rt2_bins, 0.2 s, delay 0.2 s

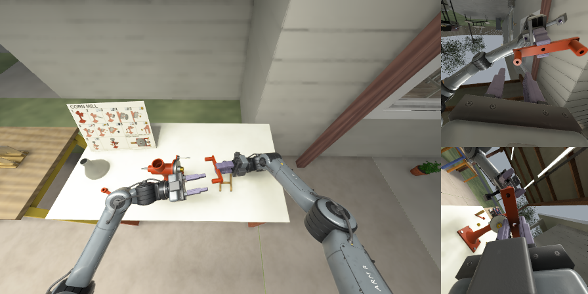R 475 80 245, -44 86 27, 33 -13 93, 22. L 386 116 294, 40 -92 2, 90 39 17, 40. Base. Camera 227 15 830, 52 12 -85, 22 -98 0

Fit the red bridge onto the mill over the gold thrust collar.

0 129 141 116 120 110 112 255 128 128 128 128 128 128 148 128 128 128
